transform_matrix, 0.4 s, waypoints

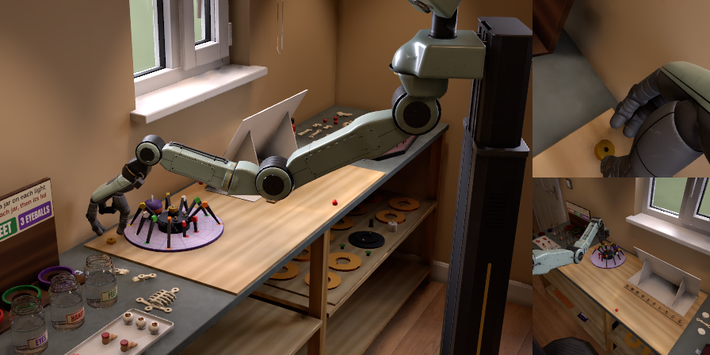R 889 -4 56, 0 0 -100, 100 -1 0, 35, tips 20 29 148, 30 83 150, 8 83 150, -13 49 80. Base. Camera 281 1857 979, 9 -92 -37, -100 -10 1
matrix: 0.005 1.000 -0.002 0.889 1.000 -0.005 0.002 -0.004 0.002 -0.002 -1.000 0.056; gripper: 0.035; thumb: 0.020 0.029 0.148; index: 0.030 0.083 0.150; middle: 0.008 0.083 0.150; ring: -0.013 0.049 0.080
base: 0.000 0.000 0.000

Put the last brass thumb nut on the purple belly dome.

matrix: 0.004 1.000 -0.006 0.888 1.000 -0.004 0.003 -0.004 0.003 -0.006 -1.000 0.034; index: 0.030 0.082 0.150
